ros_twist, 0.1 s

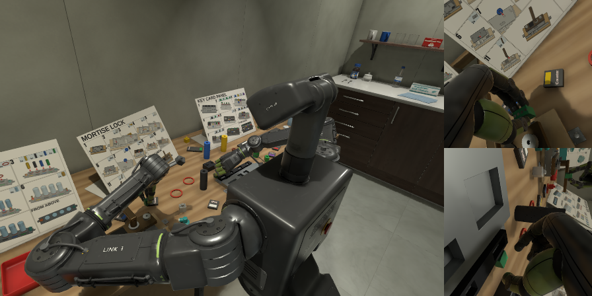R 485 -247 35, 68 17 -71, -23 97 0, 20, tips 15 22 124, 15 72 125, 6 43 74, -10 40 66, -22 39 59. L 458 137 109, 0 -1 -100, -100 1 0, 9, tips 15 -35 124, 24 -58 125, 6 -58 125, -10 -43 56, -22 -41 51. Base. Camera -154 437 703, 59 -64 -50, -71 -70 7

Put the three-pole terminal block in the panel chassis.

right_twist: {linear: {x: 0.002, y: 0.001, z: -0.023}, angular: {x: 0.00, y: 0.00, z: 0.00}}
right_gripper: {position: 0.020}
right_thumb: {thumb_x: 0.000, thumb_y: 0.000, thumb_z: 0.000}
right_index: {index_x: 0.000, index_y: 0.000, index_z: 0.000}
right_middle: {middle_x: 0.000, middle_y: 0.000, middle_z: 0.000}
right_ring: {ring_x: 0.000, ring_y: 0.000, ring_z: 0.000}
right_little: {little_x: 0.000, little_y: 0.000, little_z: 0.000}
left_twist: {linear: {x: 0.000, y: 0.000, z: 0.000}, angular: {x: 0.00, y: 0.00, z: 0.00}}
left_gripper: {position: 0.000}
left_thumb: {thumb_x: 0.000, thumb_y: 0.000, thumb_z: 0.000}
left_index: {index_x: 0.000, index_y: 0.000, index_z: 0.000}
left_middle: {middle_x: 0.000, middle_y: 0.000, middle_z: 0.000}
left_ring: {ring_x: 0.000, ring_y: 0.000, ring_z: 0.000}
left_little: {little_x: 0.000, little_y: 0.000, little_z: 0.000}
cmd_vel: {linear: {x: 0.000, y: 0.000}, angular: {z: 0.00}}
